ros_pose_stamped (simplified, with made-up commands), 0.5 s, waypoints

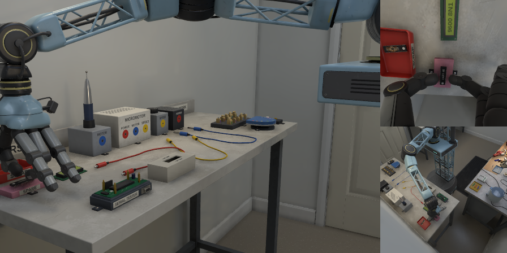R 672 622 33, 0 -1 -100, -100 -9 0, 21, tips 0 -23 158, 30 122 159, 0 21 160, -30 125 157. Base. Camera -66 1050 306, 57 -80 -21, -82 -58 1
pose: {position: {x: 0.6724, y: 0.6218, z: 0.0329}, orientation: {x: 0.737, y: -0.676, z: 0.002, w: 0.002}}
gripper: {position: 0.0208}
thumb: {thumb_x: 0.0000, thumb_y: -0.0233, thumb_z: 0.1579}
index: {index_x: 0.0303, index_y: 0.1221, index_z: 0.1594}
middle: {middle_x: 0.0000, middle_y: 0.0208, middle_z: 0.1601}
ring: {ring_x: -0.0303, ring_y: 0.1245, ring_z: 0.1570}
base: {forward: 0.0000, left: 0.0000, turn_left: 0.000}

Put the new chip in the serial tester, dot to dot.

pose: {position: {x: 0.6727, y: 0.6218, z: 0.0211}, orientation: {x: 0.737, y: -0.676, z: 0.002, w: 0.001}}
thumb: {thumb_x: 0.0000, thumb_y: -0.0238, thumb_z: 0.1576}
index: {index_x: 0.0303, index_y: 0.1261, index_z: 0.1554}
middle: {middle_x: 0.0000, middle_y: 0.0206, middle_z: 0.1601}
ring: {ring_x: -0.0303, ring_y: 0.1244, ring_z: 0.1574}
base: {forward: 0.0002, left: 0.0000, turn_left: 0.000}
